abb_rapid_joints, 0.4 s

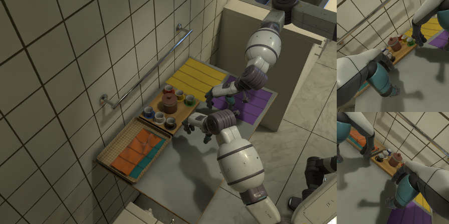R joints 109 33 -97 121 -139 86 -85, 650 10 111, 1 0 -100, 100 -5 1, 63, tips 21 16 153, 30 99 155, 6 100 154. L joints 61 45 -33 117 47 -78 20, 696 191 110, 0 -1 -100, -91 42 -1, 64, tips 21 -16 153, 30 -100 155, 6 -100 155. Torso joints 444. Base. Camera 507 987 1278, 24 -58 -78, -94 -35 -2
T_ROB_R: MoveAbsJ [109.5,33.1,-97.3,120.9,-138.7,85.7,-84.7], vmax, fine, tool0;
T_ROB_R: g_MoveTo 62.9;
T_ROB_R: Set_thumb [21.2,16.2,153.1];
T_ROB_R: Set_index [29.7,99.5,154.8];
T_ROB_R: Set_middle [6.0,99.6,154.4];
T_ROB_L: MoveAbsJ [60.6,45.1,-32.8,117.0,47.3,-78.4,20.3], vmax, fine, tool0;
T_ROB_L: g_MoveTo 64.0;
T_ROB_L: Set_thumb [21.3,-15.8,153.2];
T_ROB_L: Set_index [30.0,-100.1,154.8];
T_ROB_L: Set_middle [5.9,-100.2,154.6];
Set_torso [444.3];
Set_base [0.0,0.0,0.0];

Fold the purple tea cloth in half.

T_ROB_R: MoveAbsJ [109.0,44.1,-98.6,128.5,-140.5,83.3,-86.9], vmax, fine, tool0;
T_ROB_R: g_MoveTo 63.4;
T_ROB_R: Set_thumb [21.3,15.9,153.2];
T_ROB_R: Set_index [29.7,99.7,154.8];
T_ROB_R: Set_middle [6.0,99.5,154.4];
T_ROB_L: MoveAbsJ [61.7,38.7,-37.9,121.4,40.2,-83.9,27.4], vmax, fine, tool0;
T_ROB_L: g_MoveTo 64.3;
T_ROB_L: Set_thumb [21.2,-15.9,153.2];
T_ROB_L: Set_index [30.0,-100.3,154.8];
T_ROB_L: Set_middle [5.9,-100.3,154.6];
